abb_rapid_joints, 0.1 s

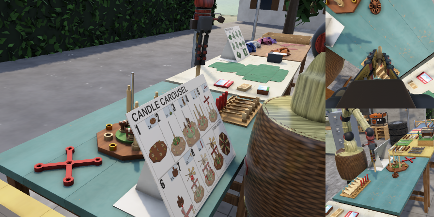R joints 51 5 41 83 -1 51 -75, 381 -440 253, -1 -1 -100, 41 -91 0, 16. Torso joints 322. Base. Camera 352 740 500, 13 -92 -38, -99 -16 5
MoveAbsJ [51.4,5.1,41.3,82.6,-0.5,50.8,-75.0], vmax, fine, tool0;
g_MoveTo 15.7;
Set_torso [322.2];
Set_base [0.0,0.0,0.0];

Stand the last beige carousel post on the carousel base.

MoveAbsJ [45.9,3.6,40.7,83.6,0.1,52.0,-70.0], vmax, fine, tool0;
g_MoveTo 0.0;
Set_base [0.1,0.1,0.0];
